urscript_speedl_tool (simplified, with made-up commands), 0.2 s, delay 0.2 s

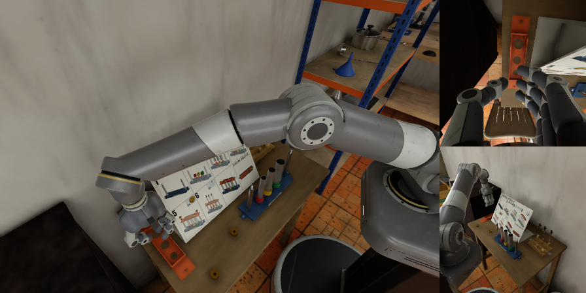R -206 661 320, 3 100 3, 69 -4 72, 15, tips 0 -21 175, 30 17 178, 0 17 177, -30 17 178. Base. Camera 822, -1 69 72, 100 1 0

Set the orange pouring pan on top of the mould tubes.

speedl(in_tool([0.003, -0.013, 0.164, -0.01, -0.02, 0.04]), a=5)
rq_move(228)
set_thumb([0.000, 0.000, 0.000])
set_index([0.000, 0.000, 0.000])
set_middle([0.000, 0.000, 0.000])
set_ring([0.000, 0.000, 0.000])
set_base([0.000, 0.000, 0.00])
